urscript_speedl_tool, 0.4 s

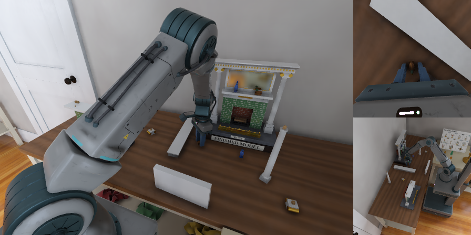R 102 508 618, -1 100 0, -34 0 94, 31. Base. Camera 525, -1 52 85, 100 2 0

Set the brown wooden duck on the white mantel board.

speedl(in_tool([0.000, -0.001, 0.001, 0.00, 0.00, 0.00]), a=5)
rq_move(255)
set_base([0.000, 0.000, 0.000])
